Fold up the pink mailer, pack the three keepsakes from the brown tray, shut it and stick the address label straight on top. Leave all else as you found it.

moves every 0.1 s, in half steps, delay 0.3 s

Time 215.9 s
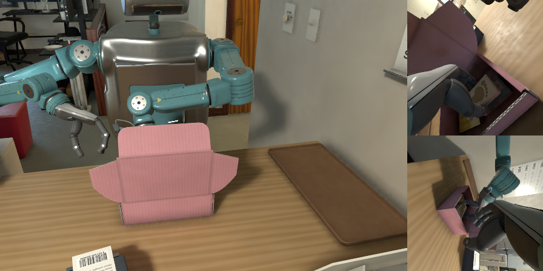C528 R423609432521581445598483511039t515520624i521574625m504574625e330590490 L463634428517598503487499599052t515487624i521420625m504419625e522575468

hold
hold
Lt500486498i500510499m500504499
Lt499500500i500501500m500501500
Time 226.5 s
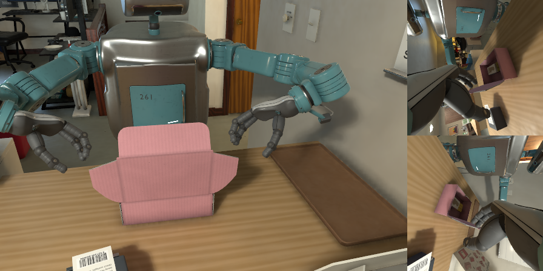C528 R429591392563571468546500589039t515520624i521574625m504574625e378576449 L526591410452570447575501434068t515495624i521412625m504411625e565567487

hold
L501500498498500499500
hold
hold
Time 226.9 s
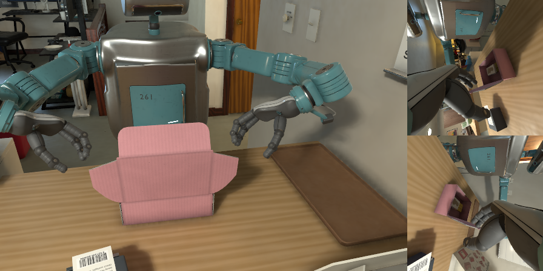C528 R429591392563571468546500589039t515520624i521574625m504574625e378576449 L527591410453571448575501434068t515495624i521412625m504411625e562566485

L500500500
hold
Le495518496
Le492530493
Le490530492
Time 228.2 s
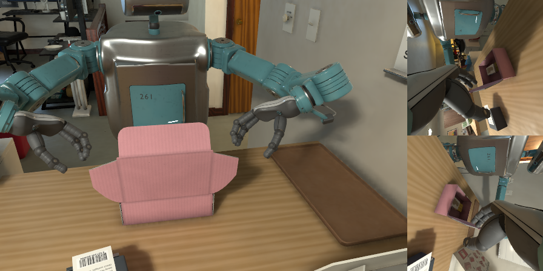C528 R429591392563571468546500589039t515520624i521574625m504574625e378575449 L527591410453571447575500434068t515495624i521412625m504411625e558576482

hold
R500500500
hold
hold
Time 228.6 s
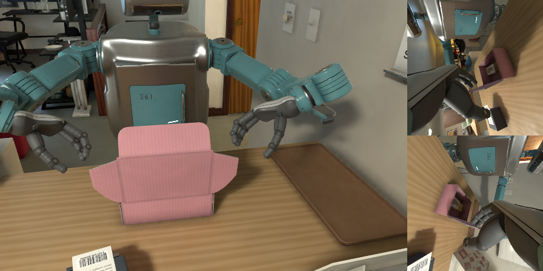C528 R429591392563571468546500589039t515520624i521574625m504574625e378576449 L527591410453571447575500434068t515495624i521412625m504411625e554580480

R508506513500498500500i500501500 L494504517500498500500t500496500i500504500m501504500
R514512526t500506500i500497500m500499500 L485510531502496501500t500490500i500509500m501510500
R518518526500498500500t500502500i500499500 L478516526t500488500i500512500m500512500
R520520516t500506500i500496500m500498500 L476522508t500489500i500512500m500512500
R524524509t500498500i500500501 L475526499t501497500i500502500m500501500
R525524507 L473526497t501486497i500509498m500504499e499516504
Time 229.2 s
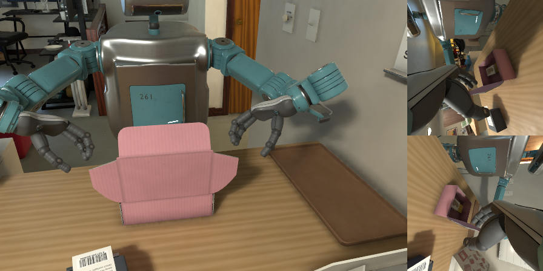C528 R430592395563571468545500589038t515521624i521574625m504574625e376579450 L526592413454571447576500435061t515491624i521416625m504415625e557585482

R525524507i500501500 L473524497t500499500i500502500m500503500
R523524508 L475526498t500499500m500501500
R523526508 L475526499t501489498i500508499m500505499
R523524508 L475524498t500500501i500500501m500501500
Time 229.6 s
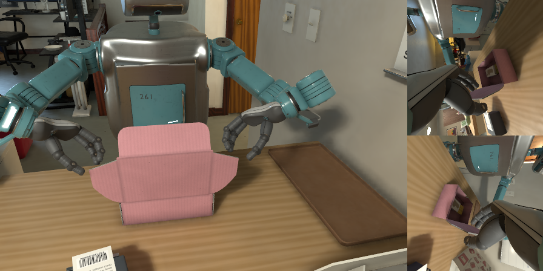C528 R435597397563571468545500590035t515523624i521572626m504572625e376584451 L520597414454571447576500435041t515480624i521425625m504424625e556590484

R515516505 L485514499t500493499i500505499m500503500
L494504500t499507501i500495500m500499501
Li500497500
hold
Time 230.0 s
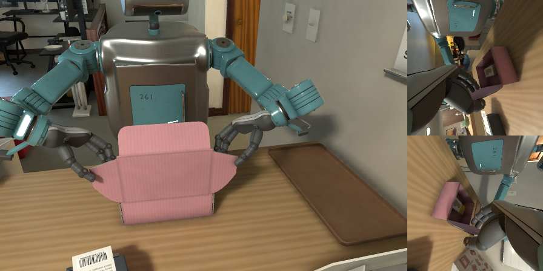C528 R440602399563571469544500590036t515521624i521572625m504572625e377588452 L515602413454571447576501435027t516472623i521433625m504429624e555593484

Rt500502500i500497500m500498500 Lt500498500i500501500m500502500
Rt500504500i500495500m500496500 Lt500495500i500504500m500505500
Rt500504500m500496500
Rt500504500i500495500m500496500 Lt500496500i500504500m500505500
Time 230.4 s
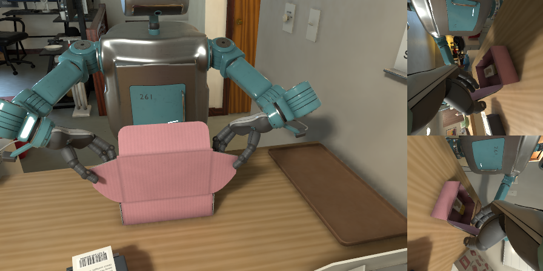C528 R441603399563571469544500590036t515521624i521572625m504572625e377589452 L514603413454571447576501435035t515478624i521428625m504428625e555594484

Rt500503500i500495500m500496500 Lt500497500i500504500m500505500
Rt500503500i500495500m500496500 Lt500497500i500504500m500505500
Rt500503500i500495500m500496500 Lt500497500i500504500m500505500
Rt500504500i500495500m500496500 Lt500497500i500504500m500505500
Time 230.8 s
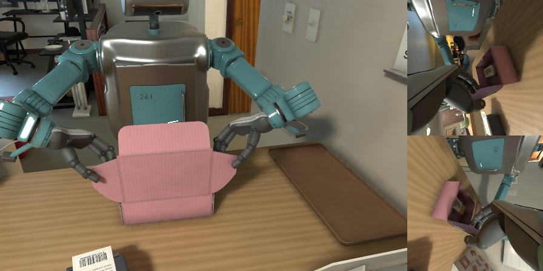C528 R441603399563571469544500590027t515525624i521567625m504568625e377589452 L514603413454571447576501435026t515473624i521432625m504433625e555594484

Ri500495500m500496500 Lt500502500i500504500m500505500
Rt500504500i500495500m500496500 Li500504500m500505500
Rt500499500i500495500m500496500 Lt500502500i500505500m500500499
Ri500494500m500501500 Li500505500m500499499
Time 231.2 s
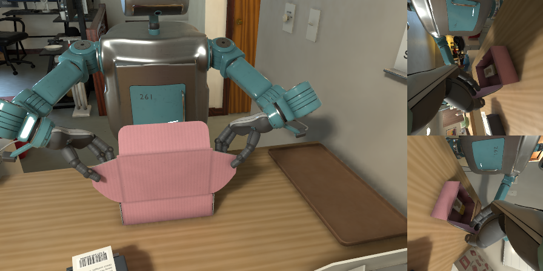C528 R441603399563571469544500590018t515528624i521561625m504563625e377589452 L514603413454571447576501435017t515471624i521437625m504439625e555594484

Ri500494500m500501500 Li500505500m500498500
Rt500507498i500496498m500497499 Li500505500
Rt502522493i499488494m500492497 Li500505500
Rt503532487i498482489m500488495 Lt501492499i500504499m500502500
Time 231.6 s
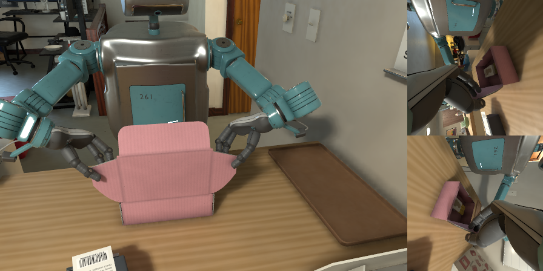C528 R441603399563571469544500590013t516529624i521555626m504560625e377589452 L514603413454571447576501435016t515473624i521443625m504441625e555594484

Ri498482490m500489495 Lt502478494i499512494m500507497
Rt502521492i498483491 Lt504467487i498518490m500511495
Rt502517494i498486493m500492497 Lt504468485i498519489m500511494
Rm501493497 Li498521489m501512495
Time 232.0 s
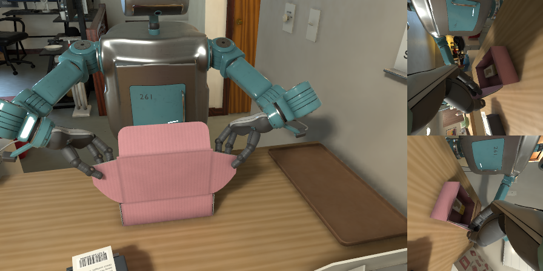C528 R441603399564571469544500590002t516537622i521551624m504558624e377589452 L514603413454571447576501435013t515472624i521448625m504440625e555594484

R500500500500504500500t502519492i499485492 L500500500500498500500t504472487
R504498512502516501500t503523490i499482491m501492496 L493500508502484501500
R508496524504530501500t503519492i500484492m500494496e451528525 L483498519504468499500i498521488
R509496533506538500500t503523490i500483491m500493496e442530530 L475498527506462500500
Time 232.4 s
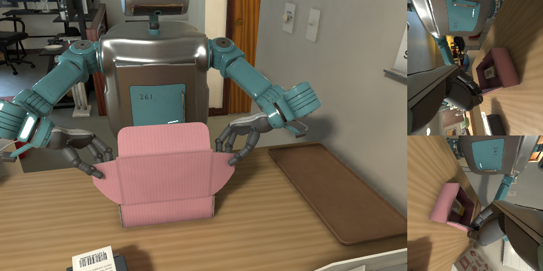C528 R441603399564571469544500590001t515537622i520551624m504556624e377589452 L514603413453571447576501435001t515463622i521451624m504443624e555594484

R511496536507538498500t502518493i499487494m500496498 L472496526506462502500
R514496533507538498500t503521491i499485492m500495498 L473498522505462504500t504471486m500506496
R515494531507538498500t503524489i499482491m500495498 L474498520507462505500
R516496527509538499500t504527487i500479488m500494497 L476498519509464505500
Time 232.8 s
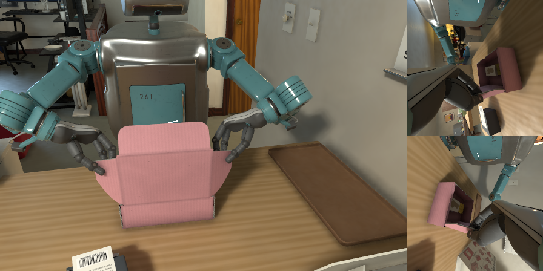C528 R441603403556572460560498580000t515538622i520550624m505554623e369593456 L512602417464573441586502450000t515463623i521452624m505447623e559600490

R515498522511536500500t503526487 L476500515511464506500
R515500518513536498500t503528487i498477488m500492497 L480500510511464506500
R516500514513536498500 L480502508513466507500
R515500512513536498500 L480502508513466507500
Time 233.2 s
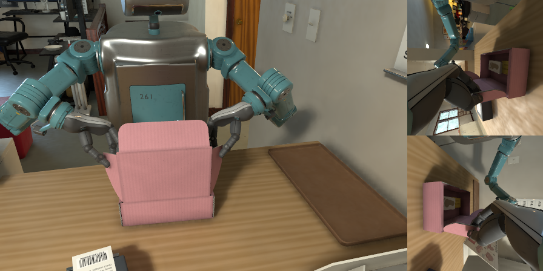C528 R444602409543575449580494559000t516539622i521550624m504553623e361597461 L507602421479575437597507476000t516462622i521451624m505448623e562605496

R515502512515536499500 L478502507513464507500
R514502514516536497500t503526488i498479488m501493496 L478504507513464507500
R514502514514534496500t502520491i499483491m501495497 L480504508513466507500t504473487i498522487m500505498
R510508519506528496500 L483508513504474506500
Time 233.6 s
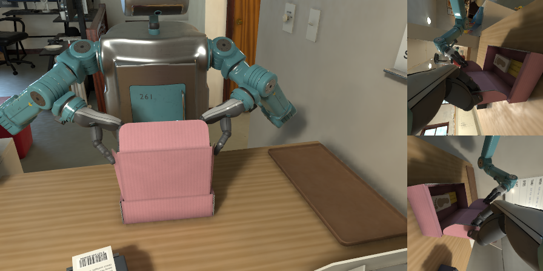C528 R446602412530579447593489535000t515539622i520550625m504553624e359598463 L504602423492580440599512503000t515462622i521451624m505447623e562606498

R506514524498520495500t503524489i498481490m500494497 L486516521494482504500
R499524533484508492500t504527487i498479488m500492497 L489526532480494501500
R493532538472496490500t505529486i498478487m500492496 L490534539471504498500
R490540539467490490500 L492540540465510496500
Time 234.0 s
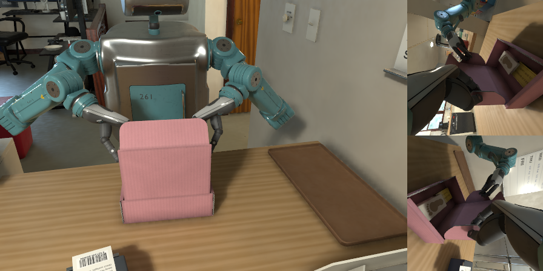C528 R448603415519583447598484511000t515538622i520549625m505553623e359598463 L500602425502583444595516527000t515462622i521451624m505447623e560608497

R491546537465490490500 L495544537465510496500
R490552535465490490500 L496550535465512496500
R489554530469486491500 L495550532468514495500
R490542517480480501500 L501538522482520491500
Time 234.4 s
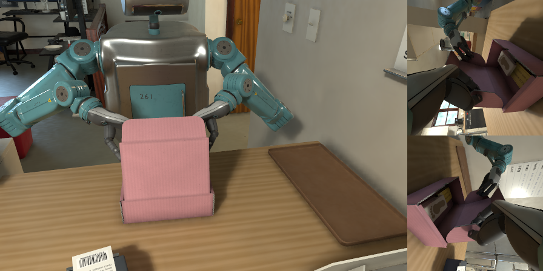C528 R448607423524570433597479514000t514539622i521549624m504553623e351605472 L498607432502570429595521524000t515461622i520451624m505447623e564616510

R488526504492476510500 L507520509496524488500
R491512497499484510500 L508508501501518492500t505474487i498524486m499504499
R495510496502494505500
hold
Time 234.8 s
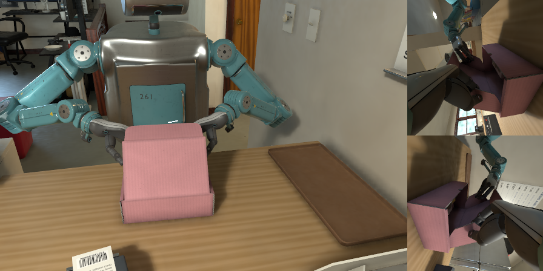C528 R446615429535552422593479529000t514539622i521549624m504553623e342607484 L498615438496553415597521509000t515461622i520451624m505448622e569620527

R497508497
hold
Rt506527486i497476486 Lt503481492i498519489m501503498
Lt501493498i499507497m500501500
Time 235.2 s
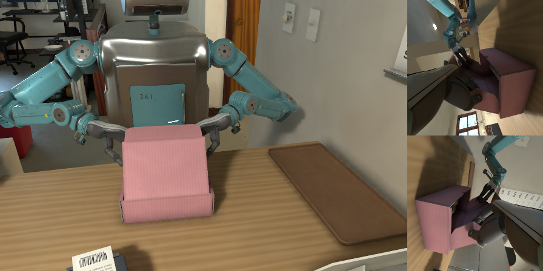C528 R446615429539552424592482536000t514540622i521550625m504553623e340603483 L498616439492553416598518501000t515461622i521450625m504447623e572615527

Lt500501500i500499500m500499500
Lt500501500i500499500
Lt500501500i500498500m500498500
Lt500502500i500498500m500497500
Lt500506500i500492500m500493500
Lt501510501i500488500m500491501
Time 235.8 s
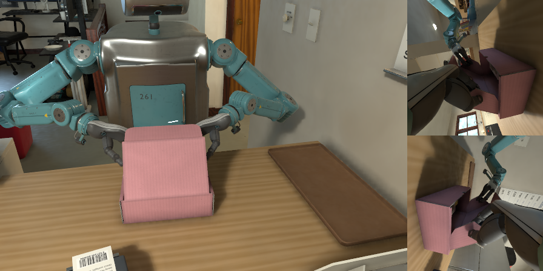C528 R446615429539552424592482536000t514540622i521550625m504553623e340602483 L498616439492553416598517501001t515463622i521448625m504446624e572615527

Lt501511502
Lt501505502i500493501m500495502
L499500504t500499501
L497496527500508500500
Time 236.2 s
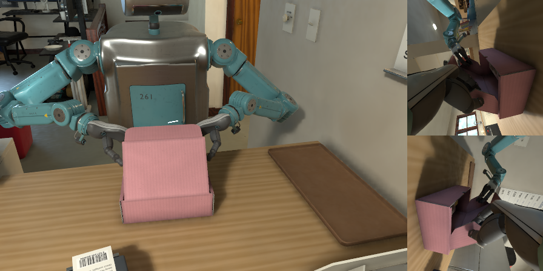C528 R446615429539552424592482536000t514540622i521550625m504553623e340602483 L498616438492554416598517501017t515471623i521439625m504438624e572615527

L495492551500516500500m500499500
L495490562500520500500
Rt507527487i497475486m501492497 L500490559500522500500
L535482544502518501500e546422548
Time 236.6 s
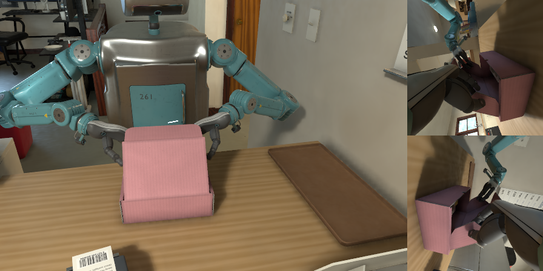C528 R446615429540552425592482536000t514540622i521550625m504553623e340602483 L498615442488554416598517498022t515472624i521435626m504435626e573614528

L570472525503510503500e548400557
L564464504509496510500e535416540
L541460491517482517500e517448517
L519460481524474523500
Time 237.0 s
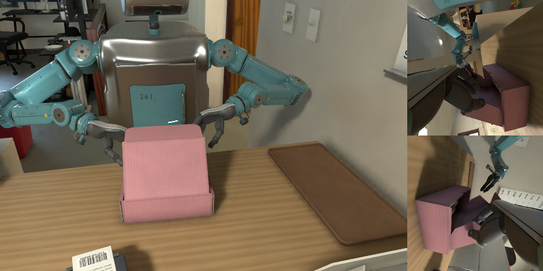C528 R446615429540552424592482536000t515540622i521551625m505553624e340602483 L502612454477554419597518485022t515472624i521435626m504435625e582602537

L507462479527468526500
L504462478526466528500
L504460478526466528500
Ri497474485 L504460476528466529500
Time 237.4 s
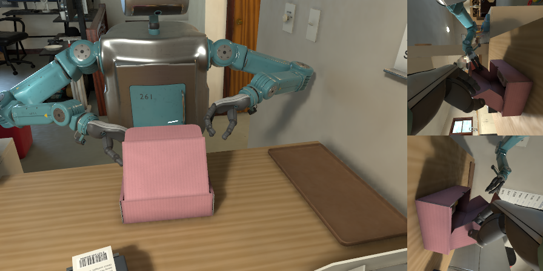C528 R446615429539552425592482536000t515540622i521550625m505553624e340602483 L510604452480562424595532501022t515472624i521435626m504435625e587589542

L504460476528466529500
L504462476528468529500
L502462477528468529500
L493464478527468526500
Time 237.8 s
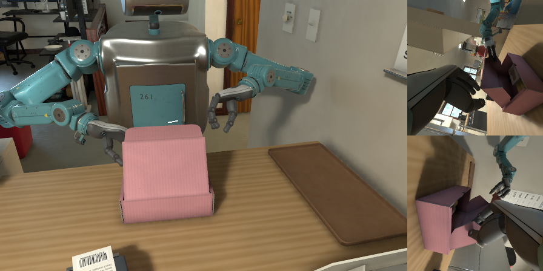C528 R446615429539552425592482536000t515540622i521550625m505553624e340602483 L511596447484573433582547532022t515472624i521435626m504435625e586592537

L478468479525468526500
L454476481525470524500
L431482486524474523500
L409486489520476520500
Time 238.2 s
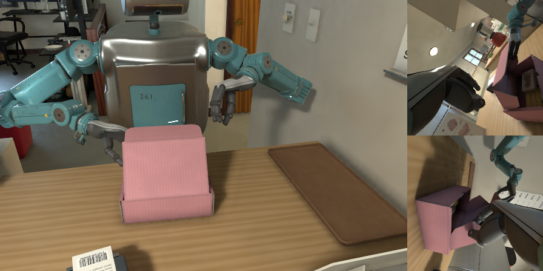C528 R446615429539552424592482536000t515540622i521550625m505553624e340602483 L510589443483582445562552559022t515472624i521435626m504435625e582597526

L397488491519476519500
L393490491519476519500
Rt508526487i497474484 L395492490517478517500
L410500491515482516500
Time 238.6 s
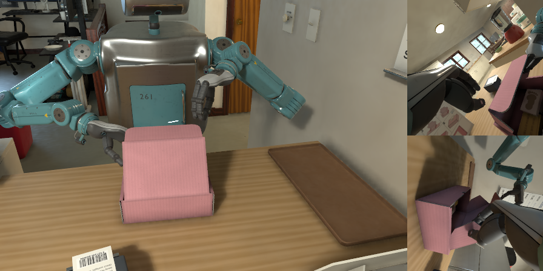C528 R446615429539552424592482536000t515540622i521550625m505553624e340602483 L494585441479587455540549577022t515472624i521435626m504435625e570601503

L430510494512486513500
L461526497508492507500
L484536498
L496544499
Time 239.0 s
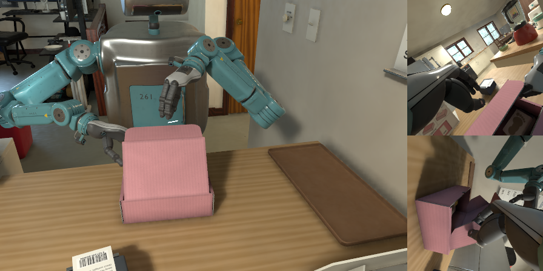C528 R446615429539552425592482536000t515540622i521550625m505553624e340602483 L473584439474589463521543588022t515472624i521435626m504435625e548600483

L500542500
L500528500
hold
hold
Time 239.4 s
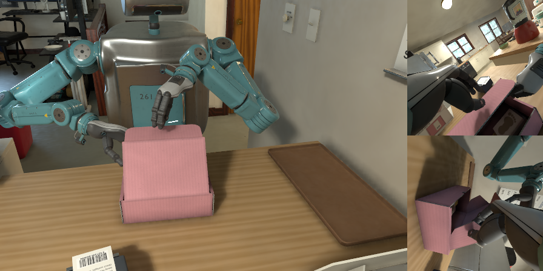C528 R446615429539552425592482536000t515540622i521550625m505553624e340602483 L469592439473589464519541589022t515472624i521435626m504435625e544604483

hold
R500500500500500500500
Lt500501501
hold
hold
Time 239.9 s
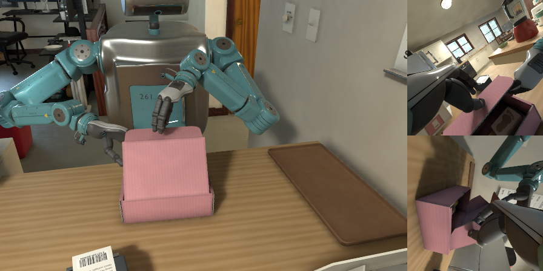C528 R446615429540552425592482536000t515540622i521550625m505553624e340602483 L469594439473589464519541589021t515471624i521435626m504435625e545606485

Rt507523490i497476486m500493497 Lt500502500
Rt503511496i499489495m500497499 Lt500509500i500494500m500494500
Rt500499500i500501500m500501500 Lt500516500i500488500m500488500
Lt500521500i500487500m500487500
Rt500499500i499501500m500502500 Lt500520499
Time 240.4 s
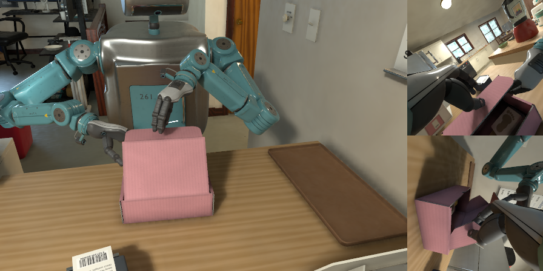C528 R446615429540552424592482536000t515539622i521550625m505553624e340603483 L469594439473589464519541589021t515471625i521435626m504434625e545606485

Rt500498500i500501500m500502500 Lt499518499
Rt501496500i500503500m500504500 Lt499516499
Rt501490501i500516501m500510501 Lt499514500
R501498498t500492501i500514499m500512501
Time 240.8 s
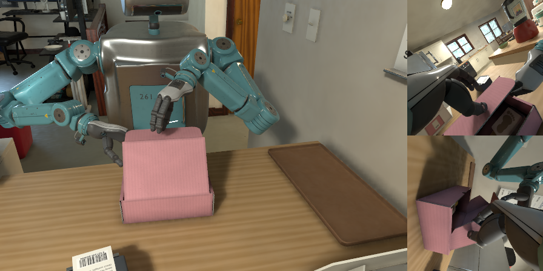C528 R446615429540552424592482536002t515537623i521553625m505555624e340603483 L469594439473589464519542589047t516483624i521421626m504421625e545606484

Ri500509500m499511501
Rt500499501i500501499m499507500
Rt500500501i500499500m499504500 Lt499509501
hold
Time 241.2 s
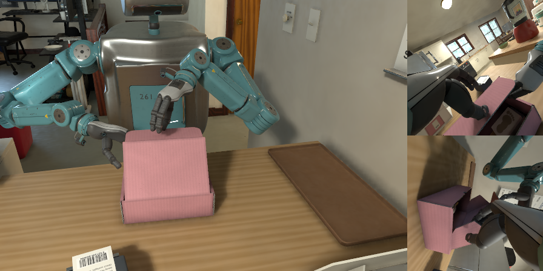C528 R446616429539552424592483536021t515529623i521566625m505565625e340603483 L469593439473589464519541589052t515488623i521421626m504421625e545606484

Rm500500501 Lt499508501
Rm500498501 Lt499508500
Lt499507500
Rm500497500
R496496518504494501500m500497500 Lt499506500
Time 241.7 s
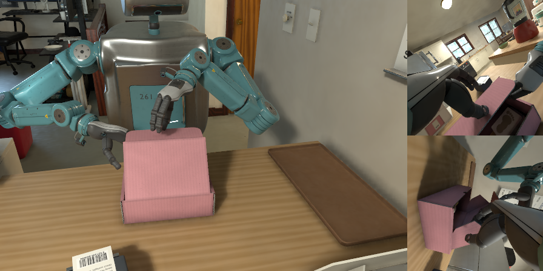C528 R446616429539551424592483536024t515529624i521565625m504570626e340603483 L469593439473589464519541589052t515488624i521421626m504421625e545606484

R489496543506486502500
R485496560504480501500 Lt499505500
R486494563502478501500m500499499 Lt499503500
R468490542504482501500 Lt499501500
R443482511504488501500e460442541 Lt499499500
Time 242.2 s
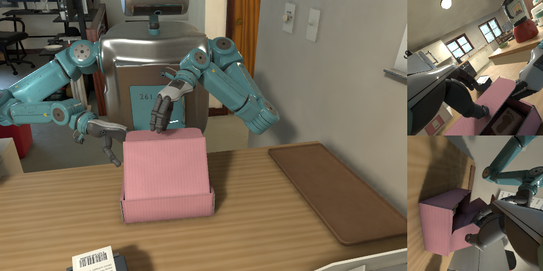C528 R445615433543552426590483540022t515529624i521565625m504566626e337600485 L469594439473589465519541589054t515490624i521421626m504421625e545606484

R433478487508492501500e468460542 Lt499498500
R446484468522498504500e491488514 Lt500497500
R466488454534502506500 Lt500496500
R484494443544504507500 Lt500496500
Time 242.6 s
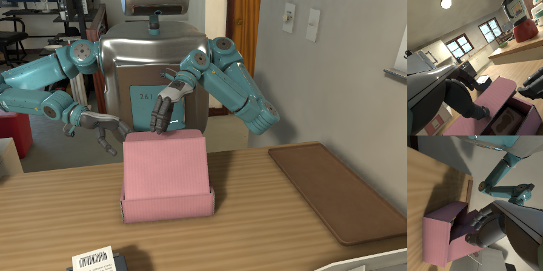C528 R438612442551554433585483551022t515529624i521565625m504565625e329588491 L469594439473589465519541589056t515491624i521421626m504421625e545606485

R492498438550506509500 Lt500496500
R495502437552508510500
R495502437552510510500 Lt501497500
R497502437551510512500
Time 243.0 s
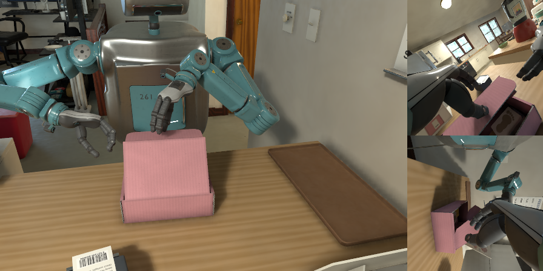C528 R429610434549569447585475546022t515529624i521565625m504565625e330589489 L469594439473589464519541589052t514488624i521421626m504421625e545606485

R499502436547508510500
R505506434543508509500
R515512433537506509500
R536522430523504506500 Lt500501500
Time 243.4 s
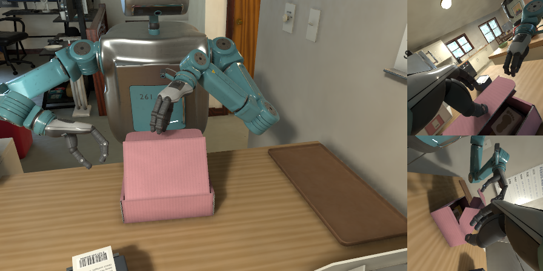C528 R428611421541588474590467529022t515529624i521565625m504565625e342593475 L469594439473589464519541589049t515485624i521421626m504421625e545606484

R555532428509502503500e587494446
R566540428502502501500e593492453
R573540437
R582540461
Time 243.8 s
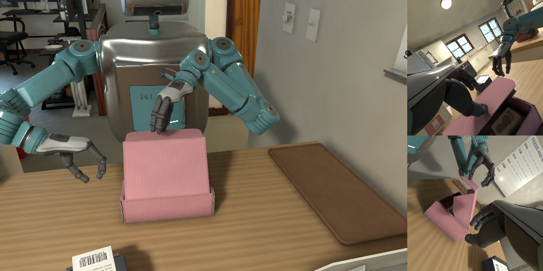C528 R432614408536593498592465517022t515529624i521565625m504565625e358592461 L469594439473589464519541589049t515484624i521421626m504421625e545606484

R588540487 Lt500502500
R594540510
R595538525 L499504502
R587536531 L498514512
